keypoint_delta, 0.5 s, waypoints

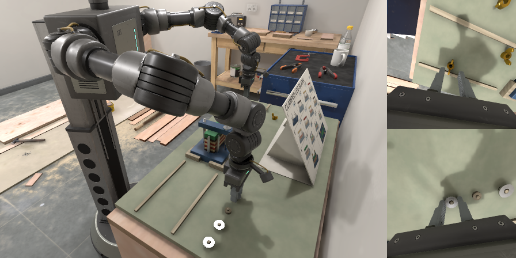R 126 561 488, 0 100 0, -54 0 -84, 29. L 276 521 1121, 0 100 0, -42 0 -91, 32. Base. Camera 600, -1 54 84, 100 2 0

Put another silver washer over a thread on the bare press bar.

R503450512485499477516499523 L500500500 B500500500
